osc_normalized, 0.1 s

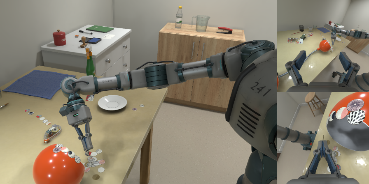R 548 -42 117, -46 58 -67, 88 24 -40, 0. L 461 414 359, 53 -82 -22, -80 -57 19, 96. Base. Camera 273 540 685, 16 -86 -49, -98 -19 2

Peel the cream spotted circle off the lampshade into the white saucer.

[0.017, -0.138, 0.000, -0.063, -0.021, 0.051, 0.99, 0.000, 0.000, 0.000, 0.000, 0.000, 0.000, -1.00, 0.000, 0.000, 0.000]
